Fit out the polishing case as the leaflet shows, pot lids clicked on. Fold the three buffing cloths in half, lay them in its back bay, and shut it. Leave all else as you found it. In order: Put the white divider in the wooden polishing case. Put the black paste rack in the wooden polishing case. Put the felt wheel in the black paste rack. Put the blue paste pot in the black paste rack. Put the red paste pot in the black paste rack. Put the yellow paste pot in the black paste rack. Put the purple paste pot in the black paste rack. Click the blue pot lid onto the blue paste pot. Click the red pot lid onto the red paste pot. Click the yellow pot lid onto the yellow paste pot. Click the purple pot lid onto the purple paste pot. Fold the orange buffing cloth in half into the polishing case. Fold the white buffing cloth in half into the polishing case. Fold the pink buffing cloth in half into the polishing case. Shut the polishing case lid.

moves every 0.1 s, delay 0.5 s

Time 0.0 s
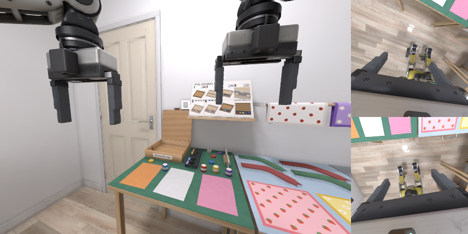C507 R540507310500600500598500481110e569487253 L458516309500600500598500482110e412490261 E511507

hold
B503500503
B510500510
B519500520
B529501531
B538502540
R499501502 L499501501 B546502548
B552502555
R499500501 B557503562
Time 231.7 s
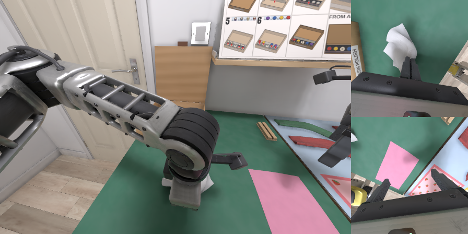C534 R591558293500600500582500557110e630531239 L509585286504598520481521404002e441520302 E503533

L498506499499488498500
L497508500498485497500
L496508501498483497500e496501500
L494507500498484497500e494502500
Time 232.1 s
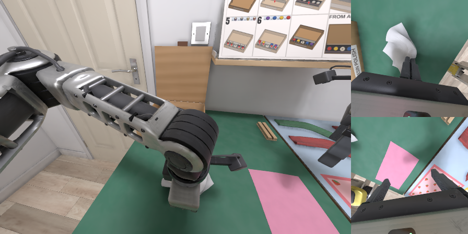C534 R591558293500600500582500557110e630531239 L509586286504598520482520404002e441520302 E503533

L493506500498491498500e492504500
L491506501498498500500
L489505502498504501500
L488503502499507502500
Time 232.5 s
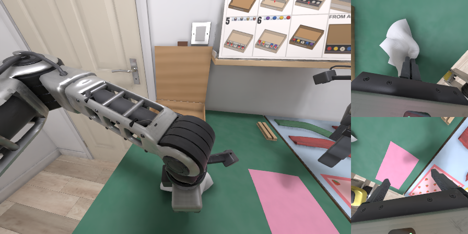C534 R591558293500600500582500557110e630531239 L508589286503598519502519402002e441522302 E503533

L487503503499508502500
L488502503499508502500
L488502503499508501500
L487502503499508501500
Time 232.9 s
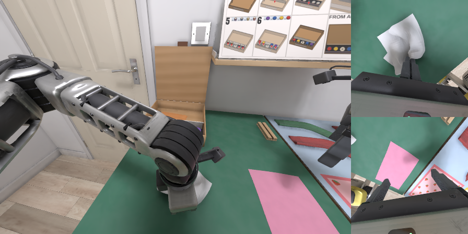C534 R591558293500600500582500557110e630531239 L504592286503599516513516402002e437523302 E503533

L487501503499508502500
L488501502499508502500
L488501503499507501500
L488501503499507501500
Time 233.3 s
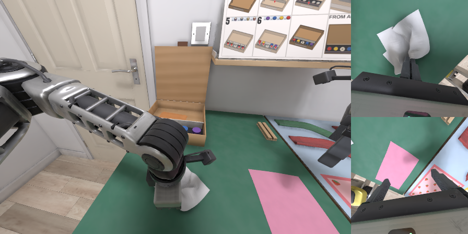C534 R591558293500600500582500557110e630531239 L499593287503599514500514401002e431524302 E503533

L490501503499506501500
L494500502499504501500
L497500501
hold
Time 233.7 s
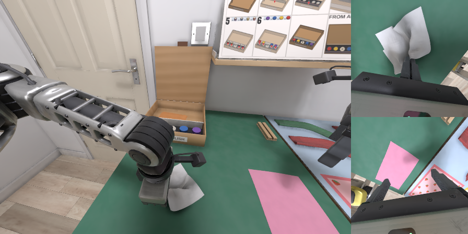C534 R591558293500600500582500557110e630531239 L493593289502599512488512402002e424525300 E503533

hold
hold
L500500500500500500528
hold
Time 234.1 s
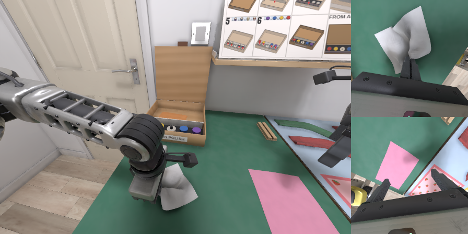C534 R591558293500600500582500557110e630531239 L490594290502599510480511403002e419526298 E503533

hold
hold
hold
hold
L500497500
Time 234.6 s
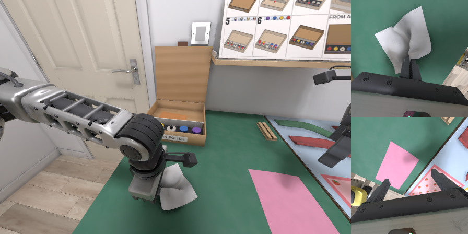C534 R591558293500600500582500557110e630531239 L489594290502599511481511402019e419526298 E503533

L499491500499500500503
L497485502498500500506
L495481503498500501500
L493479505497502501500
L490480507497506501500
L488481510497508501500
